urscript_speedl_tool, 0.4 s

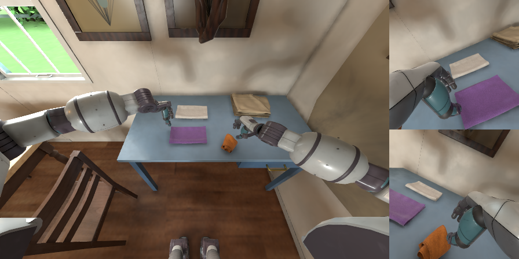R 252 595 483, -17 96 22, -1 -23 97, 43, tips 21 26 153, 30 90 154, 5 90 154. L -152 572 557, 21 98 -7, 2 -7 -100, 44, tips 21 -26 153, 30 -90 155, 6 -90 155. Base. Head 0 50. Camera 1545, 0 77 64, 100 0 0

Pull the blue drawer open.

speedl(in_tool([-0.170, -0.119, -0.012, -0.34, -0.08, -0.04]), a=5) # right
rq_move(163) # right
set_thumb([0.000, 0.000, 0.000]) # right
set_index([0.000, 0.000, 0.000]) # right
set_middle([0.000, 0.000, 0.000]) # right
speedl(in_tool([0.000, 0.000, 0.000, 0.00, 0.00, 0.00]), a=5) # left
rq_move(161) # left
set_thumb([0.000, 0.000, 0.000]) # left
set_index([0.000, 0.000, 0.000]) # left
set_middle([0.000, 0.000, 0.000]) # left
set_base([0.000, 0.000, 0.000])
set_head([0.00, 0.00])
